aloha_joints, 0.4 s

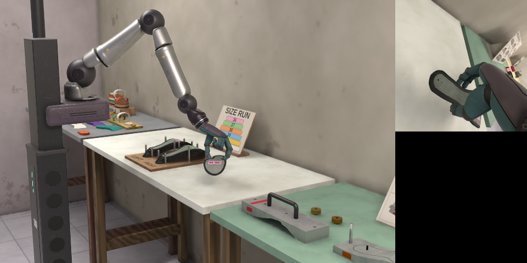R joints 34 55 -14 100 10 -15 -11, 441 -420 88, -13 -23 -96, 75 -66 5, 42, tips 15 16 124, 24 72 125, 6 75 125, -10 42 56, -22 41 51. Torso joints 780. Base. Camera -619 -2057 601, 50 84 -21, 86 -51 0
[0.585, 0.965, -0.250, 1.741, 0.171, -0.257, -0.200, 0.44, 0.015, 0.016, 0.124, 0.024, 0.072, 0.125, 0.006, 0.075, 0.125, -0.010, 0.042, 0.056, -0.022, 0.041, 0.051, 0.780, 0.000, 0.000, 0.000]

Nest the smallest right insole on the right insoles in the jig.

[0.870, 0.868, 0.058, 1.884, -0.301, -0.352, -0.284, 0.29, 0.016, 0.043, 0.118, 0.023, 0.059, 0.122, 0.005, 0.061, 0.121, -0.010, 0.043, 0.056, -0.021, 0.041, 0.051, 0.780, 0.000, 0.000, 0.000]
